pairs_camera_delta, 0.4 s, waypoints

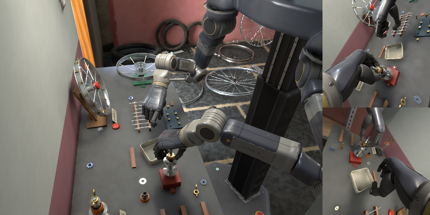R -17 62 955, -6 86 50, -33 46 -82, 21, tips 16 22 106, 17 72 108, 6 44 74, -10 40 66, -22 39 60. L 34 155 826, -3 76 65, 87 34 -36, 24, tips 15 -27 125, 21 -66 125, 4 -66 125, -13 -67 122, -27 -69 109. Base. Camera 1617, 0 -77 -64

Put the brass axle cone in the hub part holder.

R: position x=+0 y=+0 z=+0 grip=+1 index index_x=+0 index_y=+0 index_z=+0 middle middle_x=+0 middle_y=+0 middle_z=+0 ring ring_x=+0 ring_y=+0 ring_z=+0 little little_x=+1 little_y=+0 little_z=-1 | L: position x=+0 y=+0 z=+0 rotation rx=+0.0 ry=+0.0 rz=+0.0 grip=-9 thumb thumb_x=+0 thumb_y=-5 thumb_z=+0 index index_x=+0 index_y=+5 index_z=+0 middle middle_x=+0 middle_y=+4 middle_z=+0 ring ring_x=+0 ring_y=+5 ring_z=+0 little little_x=+0 little_y=+7 little_z=+0 | base forward=+0 left=+0 turn_left=+0.0
